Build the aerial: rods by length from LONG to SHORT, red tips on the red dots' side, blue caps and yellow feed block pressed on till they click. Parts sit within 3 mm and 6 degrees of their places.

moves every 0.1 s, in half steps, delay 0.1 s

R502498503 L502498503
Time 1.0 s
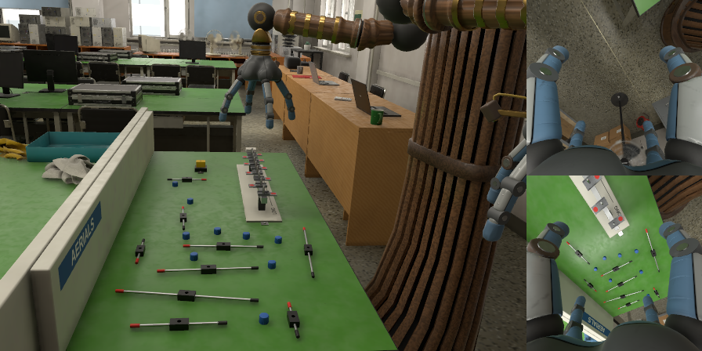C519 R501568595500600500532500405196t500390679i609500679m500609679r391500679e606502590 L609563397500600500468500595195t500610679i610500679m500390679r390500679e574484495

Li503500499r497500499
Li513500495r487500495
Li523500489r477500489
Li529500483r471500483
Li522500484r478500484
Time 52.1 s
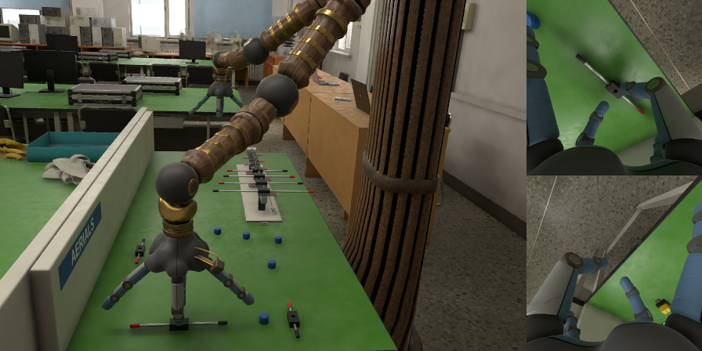C519 R451616824500600500498500400040t500470679i645500657m500529679r355500659e497528731 L466646456500600502512502401038t500529679i646500658m500471679r354500657e515543540

hold
L499498503
hold
hold
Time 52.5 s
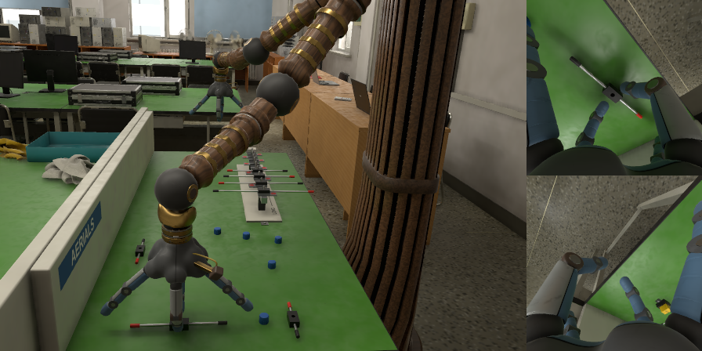C519 R451616824500600500498500400040t500470679i645500657m500529679r355500659e497528731 L465648455500600501512501401038t500529679i646500658m500471679r354500657e515543539

hold
hold
L501498502
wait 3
L503510505t500494500m500505500
L505522509t500489500m500511500
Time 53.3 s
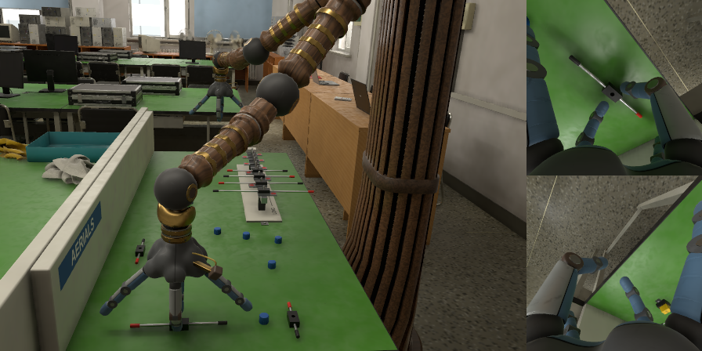C519 R451616824500600500498500400040t500470679i645500657m500529679r355500659e497528731 L465649455500600500512500401038t500529679i646500658m500471679r354500657e515543540

L506518506t500493500m500507500
L504508502t500489494i497500502m500517491r503500503
Lt500498500i500500499m500503500r500500501
L501498502t500493497i499500500m500511495r501500501
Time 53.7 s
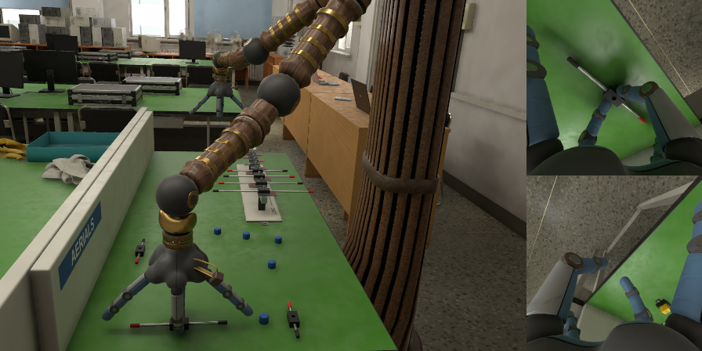C519 R451616824500600500498500400040t500470679i645500657m500529679r355500659e497528731 L465652456500600500512500401018t500519678i645500659m500481678r354500658e516543539

Lt500477486i496500503m500532478r504500503
L501496502t500464471m500549455r507500506
L503486501t500462468i493500505m500551450r507500506
L504476507i492500506r506500504
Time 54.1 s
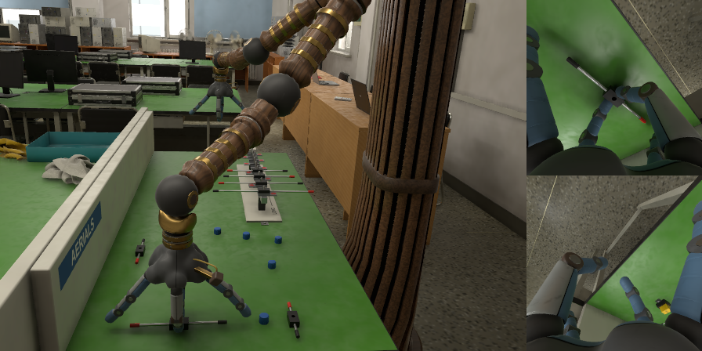C519 R451616824500600500498500400040t500470679i645500657m500529679r355500659e497528731 L465652456500600500512500401015t500517678i642500660m500482677r360500663e516543539

L507466533t500463470i492500506r505500504
L511460560499496498500i493500505r505500503
L516460585499488498500i492500505r506500504e525548596
L519462602500482500500i492500505m501552451e537548598
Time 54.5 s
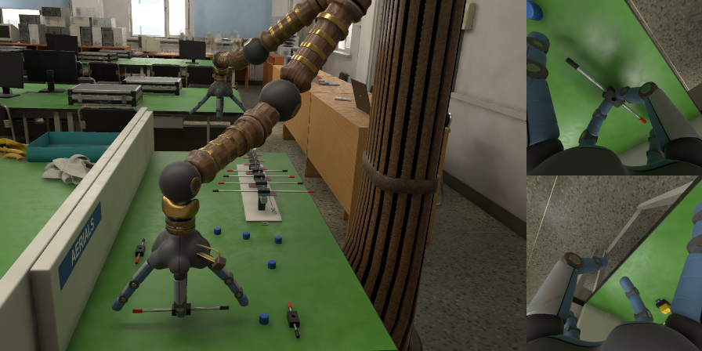C519 R451616823500600500498500400040t500470679i645500657m500529679r355500659e497528731 L466647461500600500513500401014t500516677i633500667m499482677r368500669e518549550

L521468610500474500500i492500504r505500503e564552585
L521472614502466499500i493500504e590554562
L520476617504458500500i494500503e595546550
L520478617504452500500i495500503r503500501
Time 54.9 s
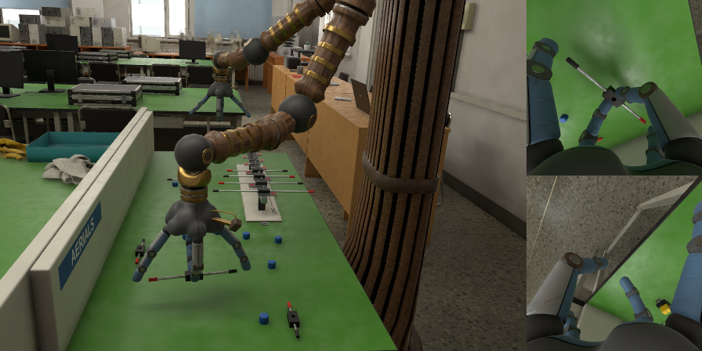C519 R451616824500600500498500400040t500470679i645500657m500529679r355500659e497528731 L469639482500600498529498404014t500516677i624500672m500482677r374500673e534562569

L519478615504448500500i495500503
L519480611504446500500r503500501
L519482606504448500500r505500502
L518484605504448500500
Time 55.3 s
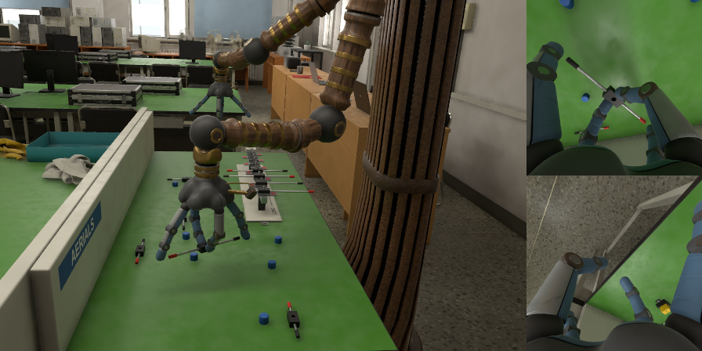C519 R451616824500600500498500400040t500470679i645500657m500529679r355500659e497528731 L474633510500600498565499424014t500516677i617500676m500482677r378500674e555569577

L520484604504448500500m500552450r505500502
L520486604504448500500
L519486599504450500500
L517486596504452500500
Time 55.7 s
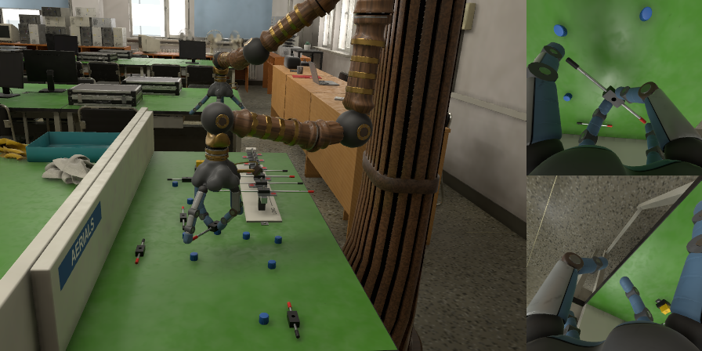C519 R451616824500600500498500400040t500470679i645500657m500529679r355500659e497528732 L477629533500600498589499455014t500516677i616500677m500482677r384500677e573571574

L516486597503452501500e536498482
L518486605503448501500
L520486613504444500500
L520486617504442500500
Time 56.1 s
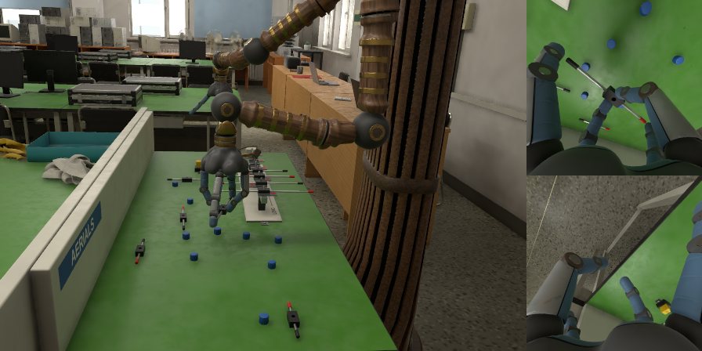C519 R451616824500600500498500400040t500470679i645500657m500529679r355500659e497528732 L481626555500600498600500491014t500516677i616500677m500482677r384500677e584570569

L521484619502440499500
L522484623502438499500
L522486623504438500500
L523488625504438500500
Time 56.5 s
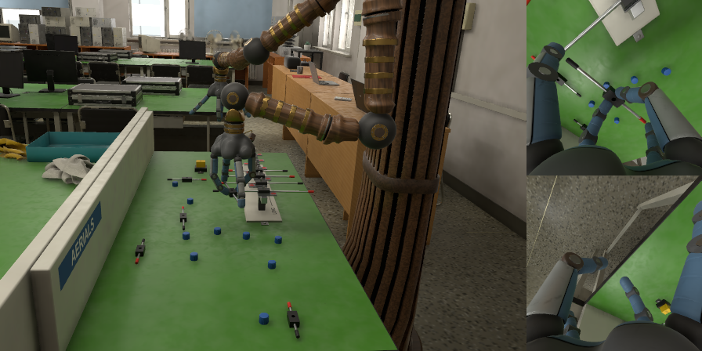C519 R451616824500600500498500400040t500470679i645500657m500529679r355500659e497528732 L485622581500600498594501535014t500516677i616500677m500482677r384500677e587570570

L523486625502438499500
L520486624502438499500
L520488624503438501500
L523490625503440501500
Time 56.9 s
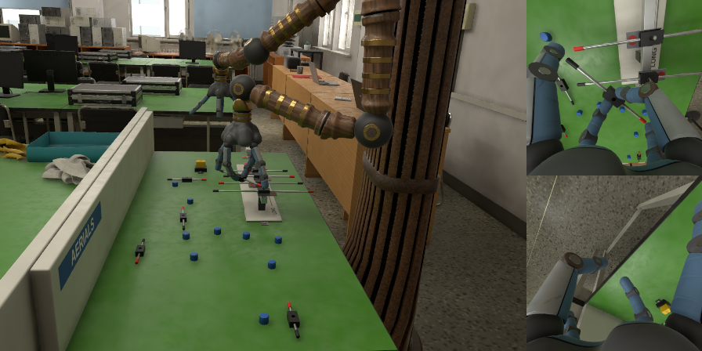C519 R451616824500600500498500400040t500470679i645500657m500529679r355500659e497528731 L489619609500600499567501574014t500516677i616500677m500482677r384500677e585570574

L523488625503440501500
L521490626502440499500
L522492628502442499500
L522492628503450501500
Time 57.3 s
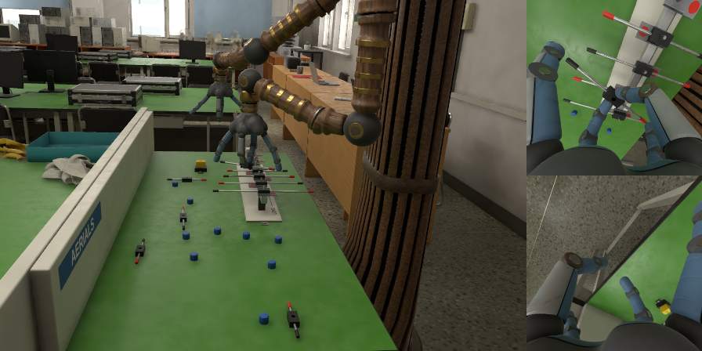C519 R451616824500600500498500400040t500470679i645500657m500529679r355500659e497528731 L493617633500600499532501595014t500516677i616500677m500482677r384500677e578571580

L522496628503458501500
L521500622503468501500
L518504609504480500500
L516510590504488500500
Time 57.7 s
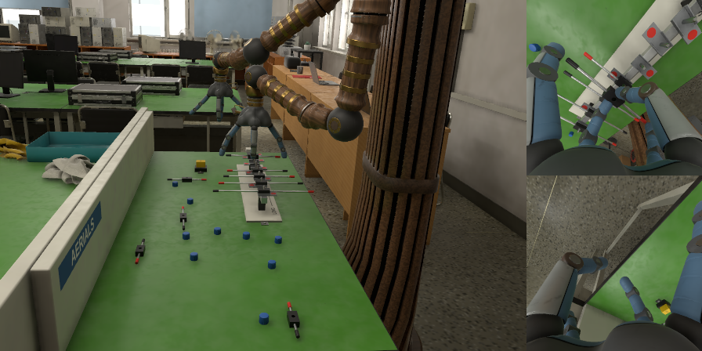C519 R451616824500600500498500400040t500470679i645500657m500529679r355500659e497528731 L498617665500600498495502600014t500516677i616500677m500482677r384500677e567570590

L511516565
L508518539503498501500
L503518514t500464471m501552450
L503514501
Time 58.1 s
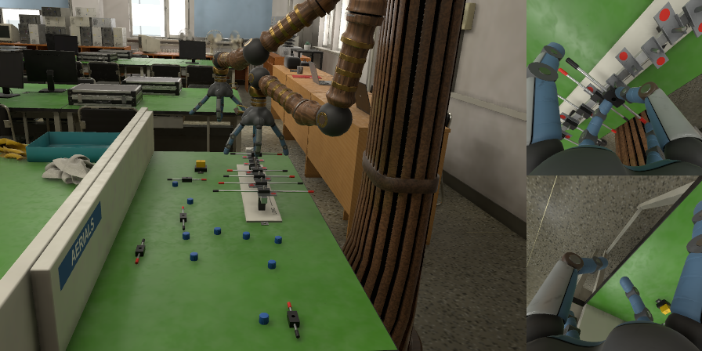C519 R451616824500600500498500400040t500470679i645500657m500529679r355500659e497528731 L500620680500600499489501599014t500516677i616500677m500482677r384500677e561568597

L502508496
hold
L501500497
hold
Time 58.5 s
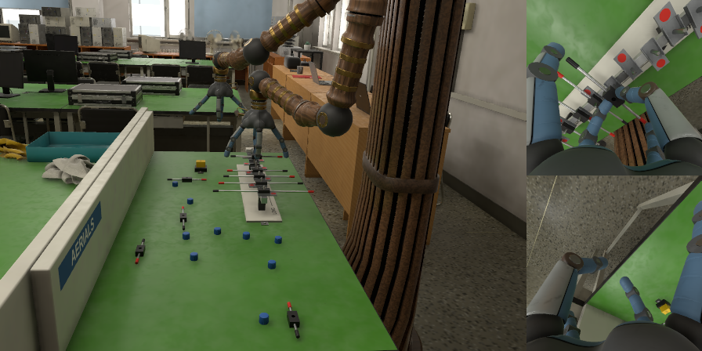C519 R451616824500600500498500400040t500470679i645500657m500529679r355500659e497528731 L501623681500600500489500599014t500516677i616500677m500482677r384500677e561568597

hold
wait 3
L502498496
hold
hold
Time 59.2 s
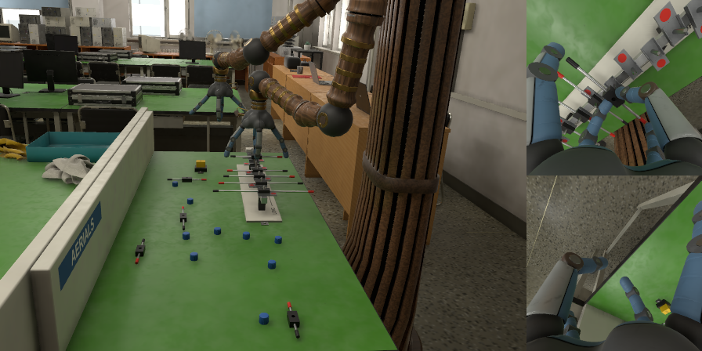C519 R451616824500600500498500400040t500470679i645500657m500529679r355500659e497528731 L501623681500600500489500599014t500516677i616500677m500482677r384500677e561569597

hold
L503506498
L502514499499500498500
L502516499
L502512499
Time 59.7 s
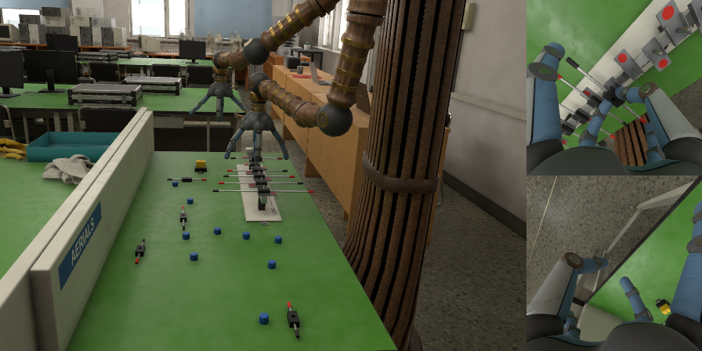C519 R451616824500600500498500400040t500470679i645500657m500529679r355500659e497528731 L501625681501600499489501599014t500516677i616500677m500482677r384500677e561569597

L503510498
L503508498
L503504498
hold
